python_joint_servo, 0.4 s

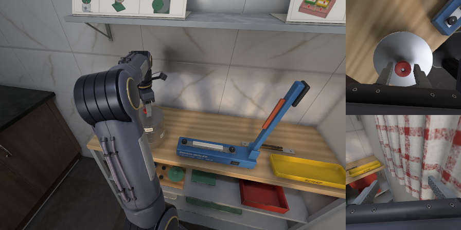R joints 69 -24 -23 124 64 84 60, 233 -432 1105, 96 9 -28, 9 -100 -1, 110. L joints 24 4 -29 80 -11 81 114, 271 567 1036, 0 0 -100, -24 -97 0, 46. Torso joints 443. Base. Head 52 40. Camera 23 67 1467, 47 60 -64, 79 -62 0
right.servo_j([1.197, -0.427, -0.403, 2.160, 1.122, 1.467, 1.049])
right.gripper.move(0.110)
left.servo_j([0.411, 0.062, -0.500, 1.395, -0.184, 1.417, 1.996])
left.gripper.move(0.046)
torso.move(0.443)
base.move(0.000, 0.000, 0.000)
head.move(0.904, 0.698)

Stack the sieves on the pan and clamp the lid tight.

left.servo_j([0.410, 0.059, -0.499, 1.398, -0.187, 1.416, 1.997])
left.gripper.move(0.006)
head.move(0.902, 0.698)
